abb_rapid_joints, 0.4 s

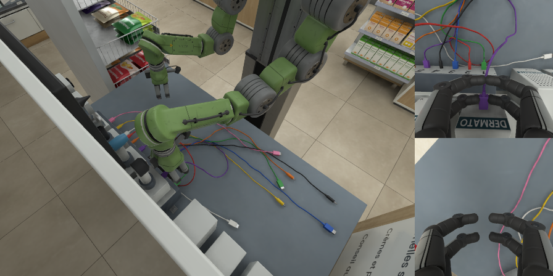R joints 9 -20 20 114 117 151 48, 350 -242 71, 0 0 -100, 50 86 0, 15, tips 19 -16 130, 18 16 130, -18 16 131, -18 -16 131. L joints -9 10 49 54 121 147 45, 563 122 167, 0 -1 -100, -9 100 -1, 0, tips 19 8 130, 18 -4 130, -18 -14 130, -18 14 130. Torso joints 832. Base. Camera 667 404 821, -35 -38 -85, -75 67 1
T_ROB_R: MoveAbsJ [9.3,-20.1,19.8,114.5,117.0,151.3,48.1], vmax, fine, tool0;
T_ROB_R: g_MoveTo 15.4;
T_ROB_R: Set_thumb [18.6,-15.9,130.4];
T_ROB_R: Set_index [18.4,15.5,130.3];
T_ROB_R: Set_middle [-18.4,15.8,130.8];
T_ROB_R: Set_ring [-18.4,-15.5,130.8];
T_ROB_L: MoveAbsJ [-8.5,9.5,49.3,53.8,121.1,147.4,44.5], vmax, fine, tool0;
T_ROB_L: g_MoveTo 0.0;
T_ROB_L: Set_thumb [18.7,8.2,130.4];
T_ROB_L: Set_index [18.4,-4.2,130.3];
T_ROB_L: Set_middle [-18.4,-13.6,129.9];
T_ROB_L: Set_ring [-18.4,14.2,130.0];
Set_torso [831.5];
Set_base [0.0,0.0,0.0];

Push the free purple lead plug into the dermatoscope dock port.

T_ROB_R: MoveAbsJ [9.3,-20.0,19.8,114.3,117.0,151.3,48.1], vmax, fine, tool0;
T_ROB_R: g_MoveTo 15.3;
T_ROB_R: Set_thumb [18.6,-15.8,130.4];
T_ROB_R: Set_index [18.4,15.4,130.4];
T_ROB_R: Set_middle [-18.4,16.0,131.0];
T_ROB_R: Set_ring [-18.4,-16.1,130.7];
T_ROB_L: MoveAbsJ [-8.6,9.8,49.0,53.7,121.3,147.2,44.7], vmax, fine, tool0;
T_ROB_L: g_MoveTo 24.8;
T_ROB_L: Set_thumb [18.7,19.2,130.3];
T_ROB_L: Set_index [18.4,-20.9,130.8];
T_ROB_L: Set_middle [-18.4,-19.2,129.9];
T_ROB_L: Set_ring [-18.4,18.8,130.1];
